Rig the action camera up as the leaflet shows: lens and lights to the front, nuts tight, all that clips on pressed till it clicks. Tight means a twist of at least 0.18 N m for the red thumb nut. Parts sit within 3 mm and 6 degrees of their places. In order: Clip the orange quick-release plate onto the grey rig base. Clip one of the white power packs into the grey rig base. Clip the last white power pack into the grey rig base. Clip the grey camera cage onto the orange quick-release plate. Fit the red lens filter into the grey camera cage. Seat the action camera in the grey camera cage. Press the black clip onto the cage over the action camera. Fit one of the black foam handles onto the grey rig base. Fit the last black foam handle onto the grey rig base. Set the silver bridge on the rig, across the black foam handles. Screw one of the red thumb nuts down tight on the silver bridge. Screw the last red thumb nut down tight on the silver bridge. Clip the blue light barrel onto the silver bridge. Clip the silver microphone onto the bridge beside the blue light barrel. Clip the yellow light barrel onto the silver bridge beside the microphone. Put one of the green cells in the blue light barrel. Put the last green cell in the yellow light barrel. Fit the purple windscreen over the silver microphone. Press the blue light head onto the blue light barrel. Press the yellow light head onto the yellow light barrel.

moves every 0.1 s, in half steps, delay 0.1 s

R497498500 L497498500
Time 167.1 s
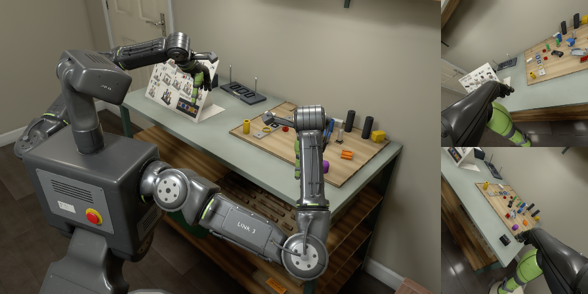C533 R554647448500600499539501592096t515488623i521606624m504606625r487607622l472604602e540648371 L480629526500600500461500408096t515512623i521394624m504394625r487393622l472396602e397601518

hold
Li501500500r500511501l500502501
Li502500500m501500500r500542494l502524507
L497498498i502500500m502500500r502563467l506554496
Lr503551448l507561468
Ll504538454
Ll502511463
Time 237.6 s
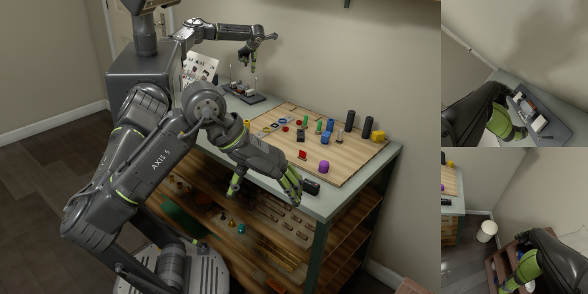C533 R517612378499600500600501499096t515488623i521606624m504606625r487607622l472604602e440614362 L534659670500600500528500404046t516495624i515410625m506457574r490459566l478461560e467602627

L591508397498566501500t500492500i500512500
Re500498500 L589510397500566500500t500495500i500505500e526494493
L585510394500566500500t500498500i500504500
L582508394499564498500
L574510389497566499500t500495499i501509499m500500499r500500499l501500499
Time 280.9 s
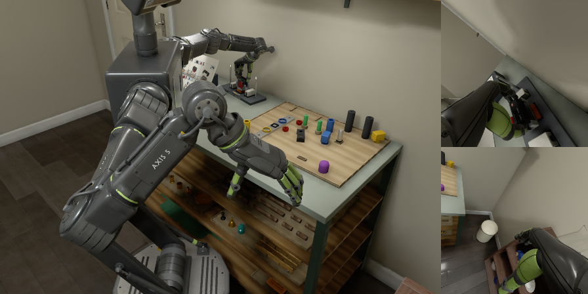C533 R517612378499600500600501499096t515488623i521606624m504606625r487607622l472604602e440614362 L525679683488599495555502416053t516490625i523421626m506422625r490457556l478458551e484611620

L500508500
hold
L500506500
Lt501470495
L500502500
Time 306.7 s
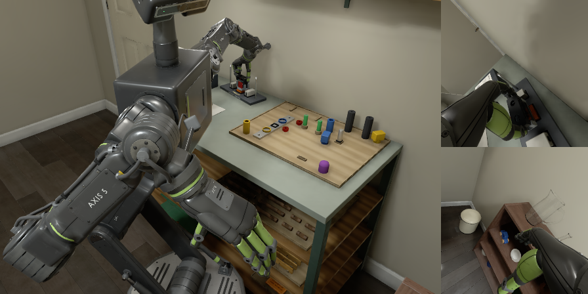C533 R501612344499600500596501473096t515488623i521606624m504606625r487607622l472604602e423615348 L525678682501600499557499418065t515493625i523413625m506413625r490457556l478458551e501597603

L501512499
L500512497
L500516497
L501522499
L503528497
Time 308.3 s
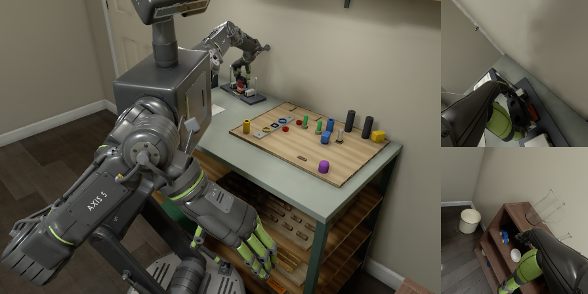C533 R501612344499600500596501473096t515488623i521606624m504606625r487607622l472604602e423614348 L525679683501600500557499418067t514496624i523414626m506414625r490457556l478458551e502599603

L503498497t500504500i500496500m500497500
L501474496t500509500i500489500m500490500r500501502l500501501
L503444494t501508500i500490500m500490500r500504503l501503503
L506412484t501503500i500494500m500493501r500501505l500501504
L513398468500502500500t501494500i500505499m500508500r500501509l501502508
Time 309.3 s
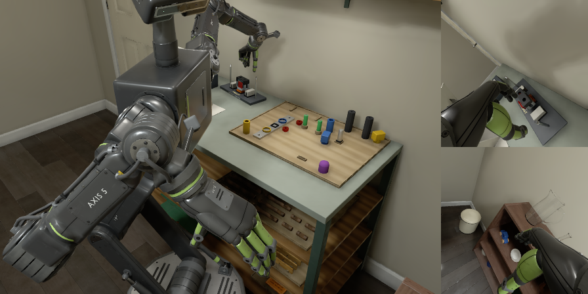C533 R501612344499600500596501473096t515488623i521606624m504606625r487607622l472604602e423615348 L534656662500600500538499407057t515491625i523418626m506419625r490459566l479461560e487574601

L553508378499536499500t500497500i500504500m500504500
L556508380497536500500t500497500
L560508384497536500500t500496499i500504499l500499499
L568508388497538500500t500500499i500501500
L575508392497538500500t500499500
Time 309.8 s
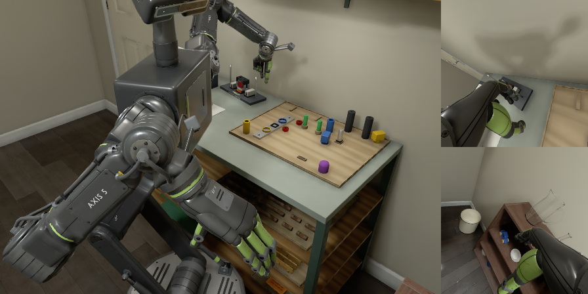C533 R501612344499600500596501473096t515488623i521606624m504606625r487607622l472604602e423615348 L551658627500600499501499400042t515482624i523425625m506424625r490459566l479461559e487568598

L585508399497538500500t500501500
L593506409499538499500l500500501
L600508415499540499500
L605508425500540500500
L611508433500538500500
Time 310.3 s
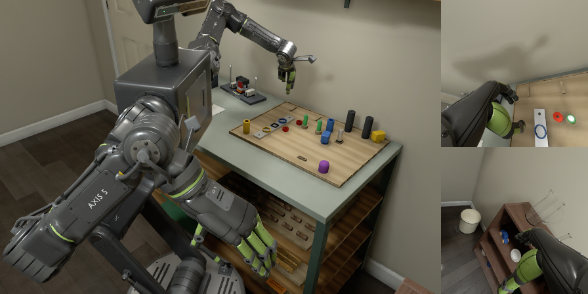C533 R501612344499600500596501473096t515488623i521606624m504606625r487607622l472604602e423615348 L574660604500600498467498405044t515483624i523424626m506424625r490459566l479461560e496579601

L614508442500536500500
L617508450499536499500
L619508457499536499500e578632457
L621508457500536497500e585604440
L624506457501536499500e591572428
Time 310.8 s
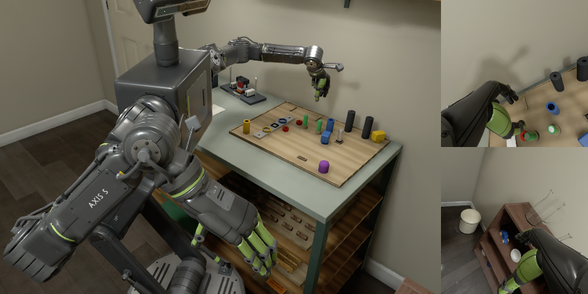C533 R501612344499600500596501473096t515488623i521606624m504606625r487607622l472604602e423615348 L606662589499600497437497422044t515483624i523424626m506424625r490459566l479461560e515614597

L620506458501534499500
L614504459501534496500
L585512470501526496500
L549524485503514497500
L520520496503506497500
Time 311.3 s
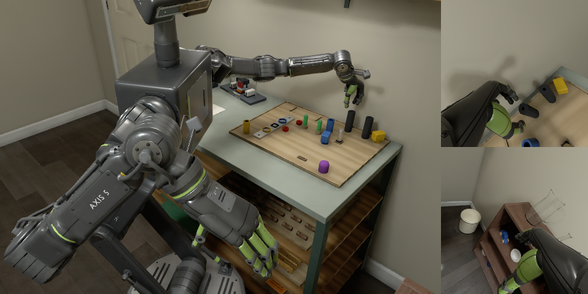C533 R502612343499600500596501473096t515488623i521606624m504606625r487607622l472604602e423615348 L634666579498600498418497443044t515483624i523424626m506424625r490459566l479461560e538626577

L506506503
L499498504500500497500
hold
L499498501
L497508503
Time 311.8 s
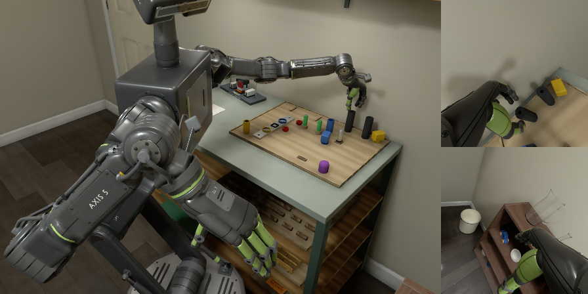C533 R501612344499600500596501473096t515488623i521606624m504606625r487607622l472604602e423615348 L636668579499600498417498444044t515483624i523424626m506424625r490459566l479461560e539627574

L496520507501498496500
L495526509
L497526506
L499526501
L499524499t500498500i500503500m500502500
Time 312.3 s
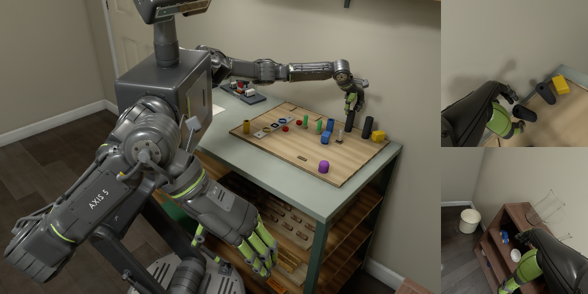C533 R501612344499600500596501473096t515488623i521606624m504606625r487607622l472604602e423615348 L635674580501600499417500444044t515483624i523424626m506424625r490459566l479461560e538629575

L497516500t500488500i500512500m500512500
Li500512500m500512500
Lt500489500i500506500m500507500
Lt500501501i500505500
L499498501t501492498i499506498m500505498r500500499l500500499
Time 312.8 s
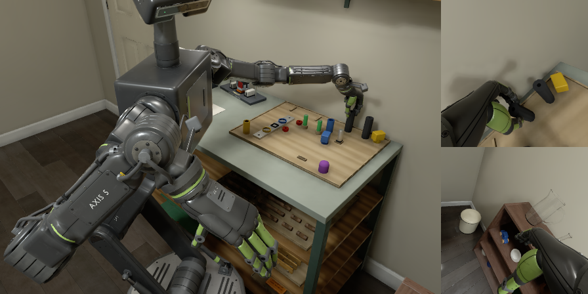C533 R501612344499600500596501473096t515488623i521606624m504606625r487607622l472604602e423615348 L635677580501600499417500444024t515473625i524434626m506434626r490459566l479461560e538631574

Lt502477492i498514496m499513495r500500497l500500497
Lt504465484i498517493m499517492l501500497
L497496500t503468486i498516494m499515493r500500497
L497478500t503468487i498518493m499516493r500500497l501499498
L496450502t503469488l500500498
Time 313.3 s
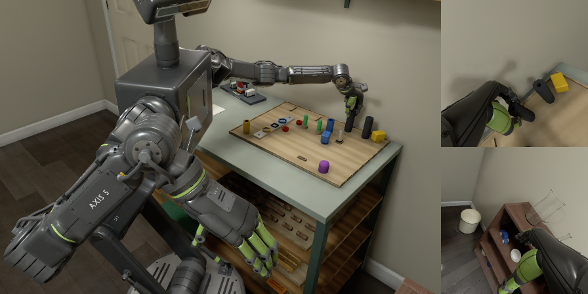C533 R501612344499600500596501473096t515488623i521606624m504606625r487607622l472604602e423615348 L635677580501600499417500444020t515471623i524436625m506436625r490459563l479460557e538631574

L475422504500498500500t503471489i497518494m500515494r500500497l500500498
L445406504500496500500t503473490i497515495m501513495r500500497l500500498
L418406506500496500500t503477492i497513496m501511496l500499498e443456570
L400412508500496500500t503478493r500499497l500499498e431448575
L390418510499496501500t502480494i498512497m499510496l500499498e424438571
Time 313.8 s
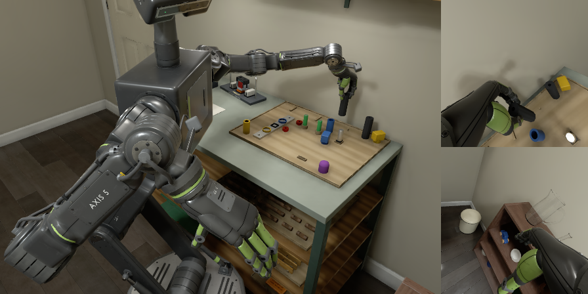C533 R501612344499600500596501473096t515488623i521606624m504606625r487607622l472604602e423615348 L622655581502600500419501441021t515472624i524436625m507436625r490459559l479460553e530623585

L391420509499496501500t502481494l500499498
L391420509499496501500t502482495i498511497m499509497r499499499
L391420506499496501500t501483495i498510497m500508497
L393420507499496501500r499499499e401366525
L396422507499496501500m500507497r500499499
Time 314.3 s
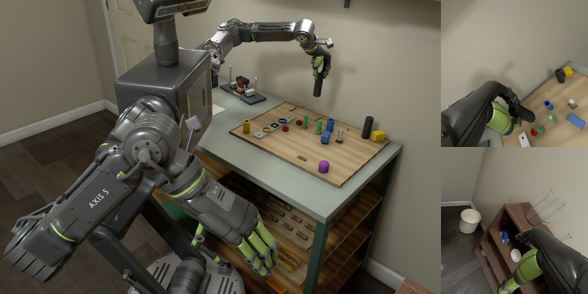C533 R501612344499600500596501473096t515488623i521606624m504606625r487607622l472604602e423615348 L593634583502600500421502438021t515473624i524436626m506437625r490458557l478458551e506598602

L414436505t502482495m500508497
L438456502497498503500t502481494i499511496
L465476503497498503500
hold
Lt502478493i498511496m499510496
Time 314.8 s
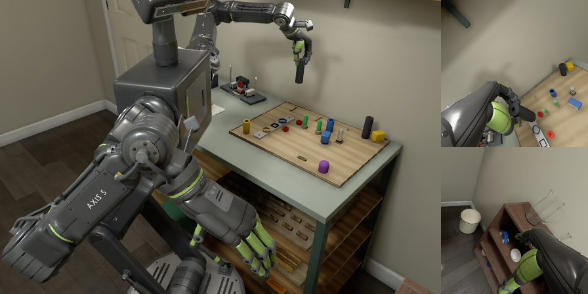C533 R501612344499600500596501473096t515488623i521606624m504606625r487607622l472604602e423615348 L576622584502600499423501436021t515473624i524437625m507436625r490457556l478458551e487579602

Li497512496
Lt502477493
hold
hold
L500498503
hold
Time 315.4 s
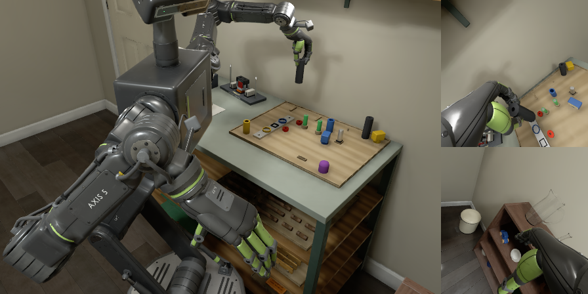C533 R501612344499600500596501473096t515488623i521606624m504606625r487607622l472604602e423615348 L576622584501600499423500436021t515472624i523436625m506437625r490457556l478458551e486578602

hold
hold
Lt502479493 B499501502
B493506513
B484513530
B475519547
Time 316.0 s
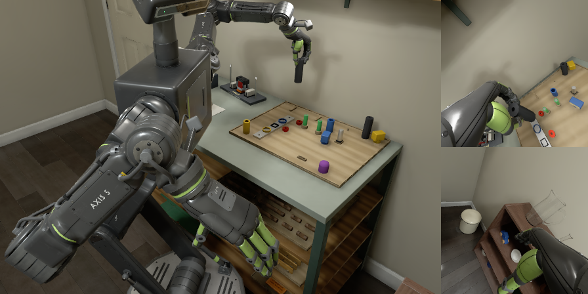C533 R503613345499600501597501474096t515488623i521606624m504606625r487607622l472604602e424615349 L574622587501600499424500435021t515472624i523436625m506437625r490457556l478458551e484578604

B469523557
B467524559
B470522554
B476518543
B486511526
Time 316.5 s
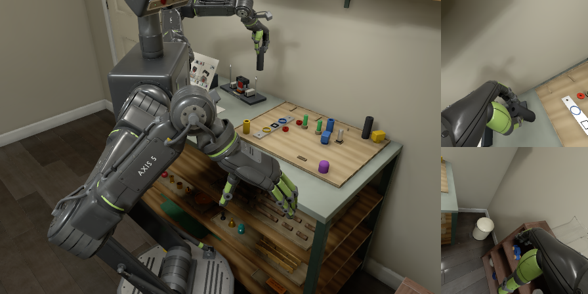C533 R514611373500600500600500494096t515488623i521606624m504606625r487607622l472604602e438615359 L536622625502600499438500421021t515472624i523436625m506437625r490457556l478458551e445578621

hold
hold
hold
hold
hold
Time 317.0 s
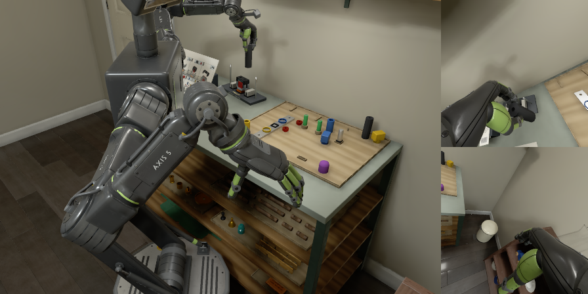C533 R517613378499600500600501498096t515488623i521606624m504606625r487607622l472604602e440614362 L528622630501600499442500419021t515472624i523436625m506437625r490457556l478458551e436579624

hold
hold
hold
hold
L501500521501492502500
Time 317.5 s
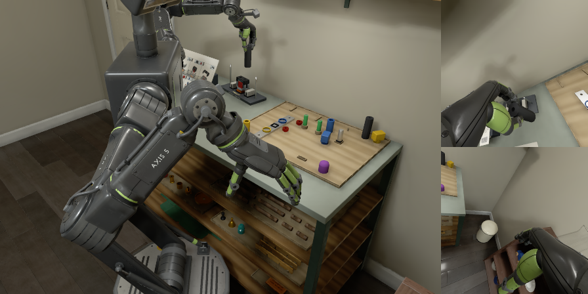C533 R516612378499600500600501498096t515488623i521606624m504606625r487607622l472604602e440615362 L527622631501600499442500419021t515472624i523436625m506437625r490457556l478458551e436578624

L498502549503484501500
L487512580500478500500
L475522606500472500500
L469526619500468500500
L469528619500468500500
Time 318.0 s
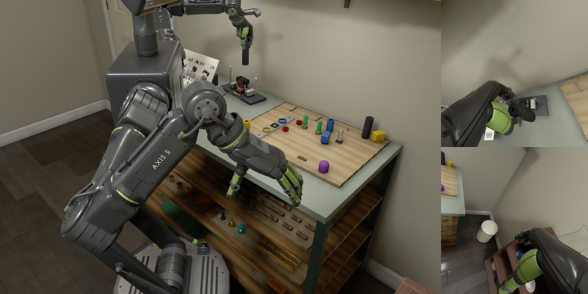C533 R517612378499600500600501498096t515488623i521606624m504606625r487607622l472604602e440615362 L524625647501600500456500410021t515472624i523436625m506437625r490457556l478458551e436578624

L468528622500466500500
L470528621502466499500
L470528621503466501500
L472528620501468502500
L474526616500468500500
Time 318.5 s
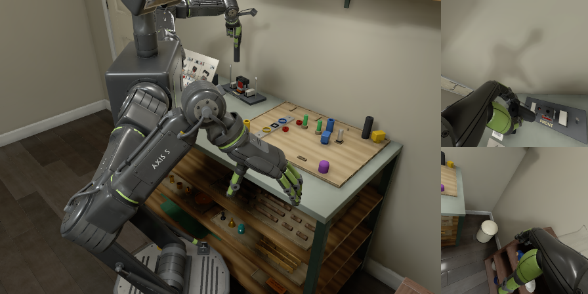C533 R517612378499600500600501498096t515488623i521606624m504606625r487607622l472604602e440615362 L516633680501600499486500401021t515472624i523436625m506437625r490457556l478458551e441582626

L476526608502470499500
L482534573503480501500
L489536535501488502500
L497520514
hold
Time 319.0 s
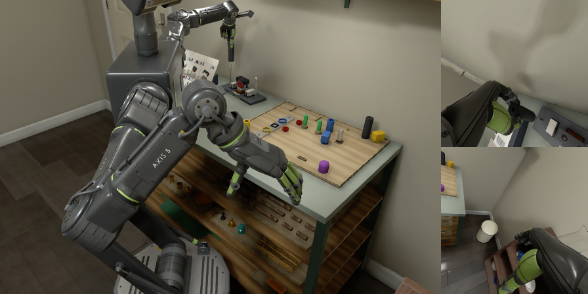C533 R517612379499600500600501498096t515488623i521606624m504606625r487607622l472604602e440615362 L510641704501600499508499400021t515472624i523436625m506437625r490457556l478458551e453596629

hold
hold
L501498497
hold
L501502497502500499500
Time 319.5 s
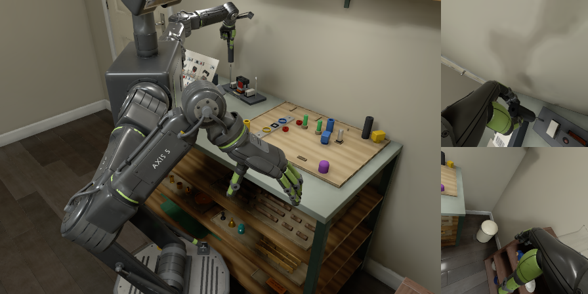C533 R517612379499600500600501498096t515488623i521606624m504606625r487607622l472604602e440615362 L510642704501600500508500400021t515472624i523436625m506437625r490457556l478458551e454597629

L500506500504500500500
L500510500
L501512497
L501510497
L500508500
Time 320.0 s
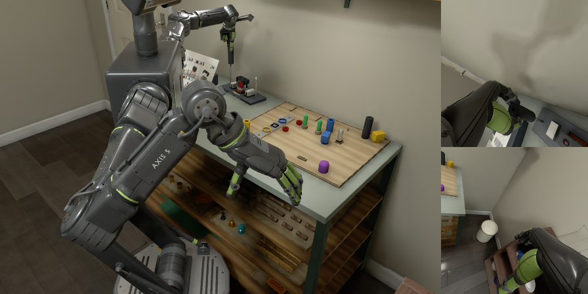C533 R517612379499600500600501498096t515488623i521606624m504606625r487607622l472604602e440615362 L510645704501600501508501400021t515472624i523436625m506437625r490457556l478458551e453596629

L500508500t501478493
L501504497
hold
hold
hold
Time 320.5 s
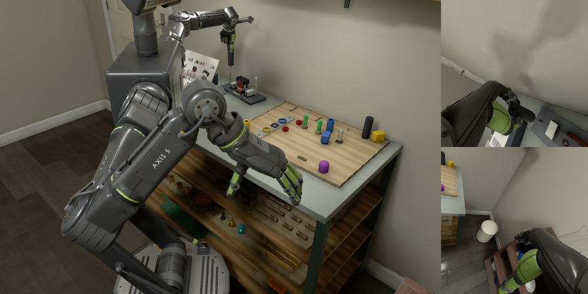C533 R517612379499600500600501498096t515488623i521606624m504606625r487607622l472604602e440615362 L510647704501600501508501400021t514472624i523436625m506437625r490457556l478458551e453596629

hold
hold
L501496497
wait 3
L499520498
L500546500
L502562499
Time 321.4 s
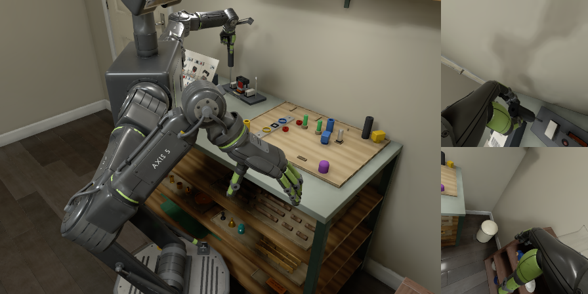C533 R517612378499600500600501498096t515488623i521606624m504606625r487607622l472604602e440615362 L510650704501600502508502400020t514472624i523437625m506437625r490457556l478458551e453596629

L503578498
L501570502t503478493m500511495
L502566499
L500556500
L502546499
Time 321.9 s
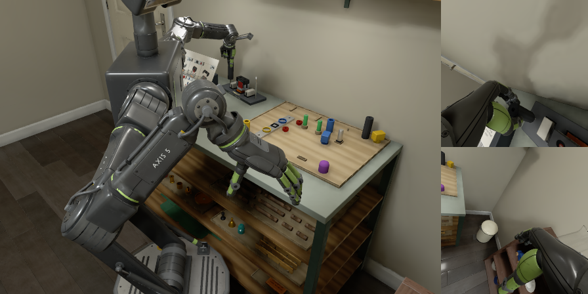C533 R517612379499600500600501498096t515488623i521606624m504606625r487607622l472604602e440615362 L510668705501600501509501400021t514473624i523437625m506437625r490457556l478458551e456601629

L502534499
L502524499
L502512499
hold
hold
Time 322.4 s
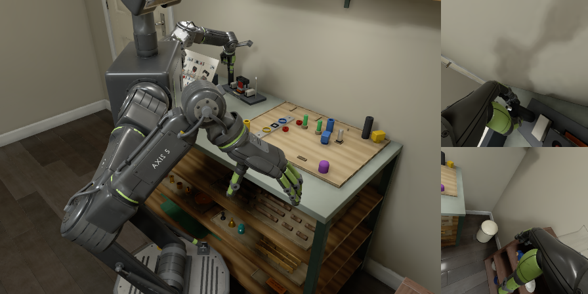C533 R517612378499600500600501498096t515488623i521606624m504606625r487607622l472604602e440615362 L510675705501600501509501400021t514473624i523437625m506437625r490457556l478458551e458605629

L502498499t502483495i499509497m500508497
L502496499t501494499i500503499m500503499
Lt500501500i500499500m500499500
L502494499t500503500i500497500m500497500
L502472499t500505500i499495500m500495500
L501446494t501501500i500497500m500497500r500501502l500501501
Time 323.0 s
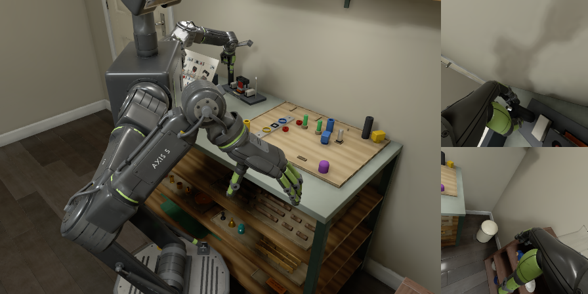C533 R517612379499600500600501498096t515488623i521606624m504606625r487607622l472604602e440615362 L510675705501600501508501400026t514476624i523434625m506434625r490457556l478458551e458605629

L505422478500502500500t501507500i500492500m500492500r500502503l500501503
L510412453500506500500i500492500m500492500r500502506
L519436422500516500500i500493500r500500504l501502503
L525476394500524500500t500502500r500500503l501501505
L528506380500526500500r500500502
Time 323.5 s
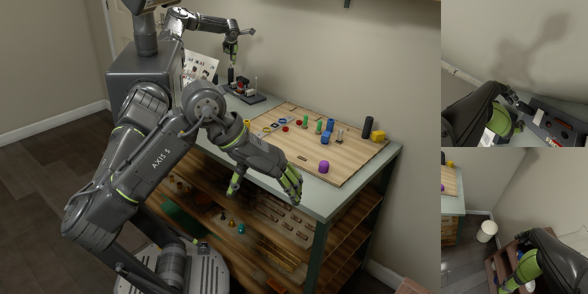C533 R517612379499600500600501498096t515488623i521606624m504606625r487607622l472604602e440615362 L514658692501600502500502400043t515483624i523424625m506424625r490459561l478460555e450591628

L528518380498526501500r500500502l500500504
L529522382498526501500r500500502
L531522381498526501500r500500502
L530522379497524499500r500500502
L528522383497524499500
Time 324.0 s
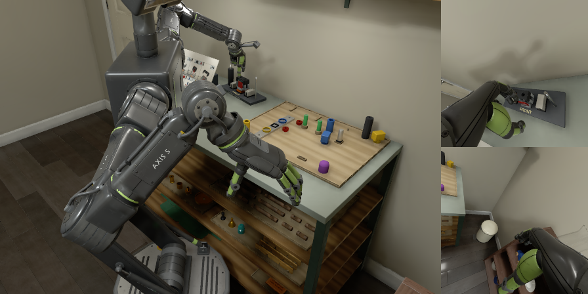C533 R517612378499600500600501498096t515488623i521606624m504606625r487607622l472604602e440615362 L521662659501600502476502403044t515483624i523424625m506424625r490459565l478461560e445582626

L528520387498524501500
L526518396500522500500
L521516418499516498500
L514510444497512499500
L506504472498506501500
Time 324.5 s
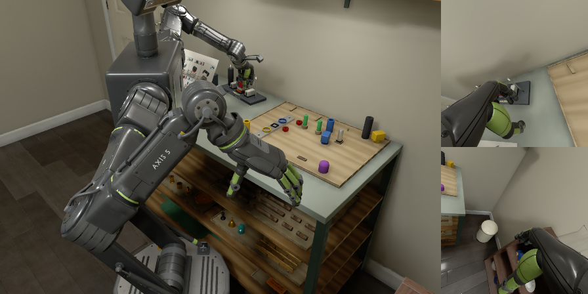C533 R517612378499600500600501498096t515488623i521606624m504606625r487607622l472604602e440615362 L528667632502600501458502409044t515483624i523424625m506424625r490459566l478461560e448587628

L502502492
hold
hold
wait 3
L499500503
hold
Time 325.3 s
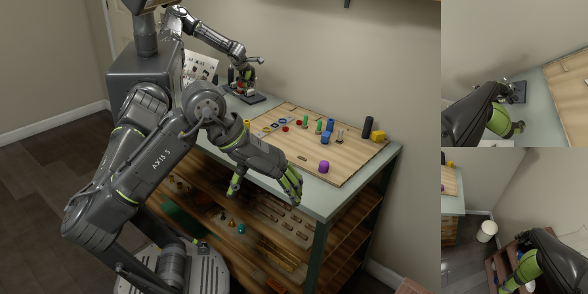C533 R517612378499600500600501498096t515488623i521606624m504606625r487607622l472604602e440615362 L528668630501600501457501410044t515483624i523424625m506424625r490459566l478461560e449589628

hold
hold
B501499495
B505495481
B509491464
B511489452
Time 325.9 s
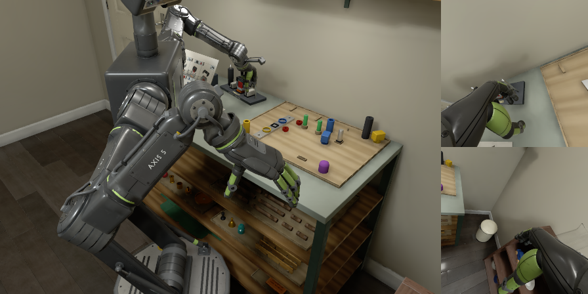C533 R514612376499600500600501496096t515488623i521606624m504606625r487607622l472604602e438615361 L532668628502600500455501411044t515483624i523424625m506424625r490459566l478461560e453589627

B512488451
B510490461
B506494477
B503497488
B505496480
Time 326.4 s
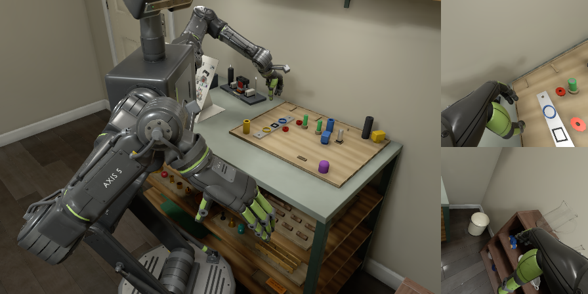C533 R502613359499600501598501481096t515488623i521606624m504606625r487607622l472604602e423615358 L556668606501600501442501418044t515483624i523424625m506424625r490459566l478461560e478589618

B510494463
B513491451
B514490452
B511492463
B506496479
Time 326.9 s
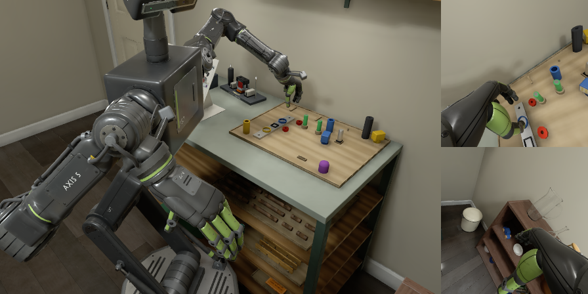C533 R487612348499600500594501467096t515488623i521606624m504606625r487607622l472604602e408615357 L577668584501600500431501428044t515483624i523424625m506424625r490459566l478461560e503589605

B503498487
B507497478
B512495461
B515493450
B515493451
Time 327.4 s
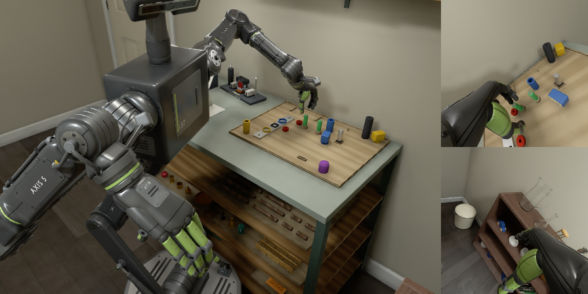C533 R476611344500600500591500459096t515488623i521606624m504606625r487607622l472604602e401615358 L587668571502600500425501434044t515483624i523424625m506424625r490459566l478461560e515589599

B512494463
B506497482
hold
hold
hold
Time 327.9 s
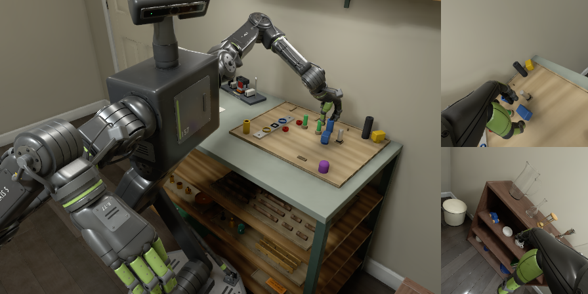C533 R466613336499600501586501449096t515488623i521606624m504606625r487607622l472604602e391615361 L601668549501600500418501443044t515483624i523424625m506424625r490459566l478461560e531588587

hold
hold
hold
hold
hold
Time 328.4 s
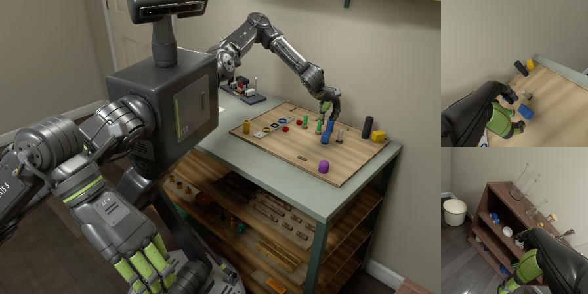C533 R466612337499600501586501449096t515488623i521606624m504606625r487607622l472604602e391615361 L600668550502600500418501443044t515483624i523424625m506424625r490459566l478461560e531589587

hold
L525500509
L555500516497502501500
L586496525
L611490534
